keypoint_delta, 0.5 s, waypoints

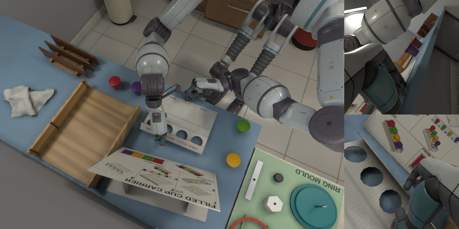R -60 932 322, -1 100 2, 3 2 -100, 29, tips 25 24 133, 24 93 136, 9 54 93. L 68 944 494, -60 71 -37, 79 60 -14, 0, tips 30 -54 100, 25 -62 154, 8 -54 93. Camera 1735, -1 92 40, 100 1 0

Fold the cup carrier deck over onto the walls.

R514466536486504457485489467t500500500i501495498m500500501 L497513498505502499504503499t499499499i503515494m500500501
